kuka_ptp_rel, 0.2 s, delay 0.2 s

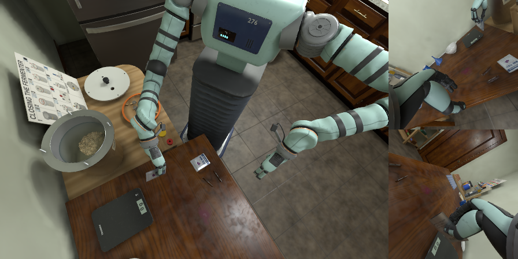R joints 36 12 -19 76 58 -62 -25, 585 -60 175, 35 5 -94, 48 85 23, 4, tips 13 29 104, 17 45 105, 4 46 106. L joints 62 87 -87 126 49 -45 78, 411 290 222, 0 0 -100, -97 26 0, 32, tips 13 -17 104, 17 -61 105, 3 -62 105. Torso joints 354. Base. Camera 686 90 868, -42 -13 -90, -44 90 7

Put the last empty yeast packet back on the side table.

R: PTP_REL {A1 0.73, A2 0.00, A3 -4.90, A4 -5.15, A5 5.76, A6 3.59, A7 -1.49}
R: GRIP(0.0)
L: PTP_REL {A1 -0.05, A2 -0.05, A3 -0.01, A4 -0.08, A5 -0.05, A6 0.05, A7 -0.01}
L: GRIP(32.8)
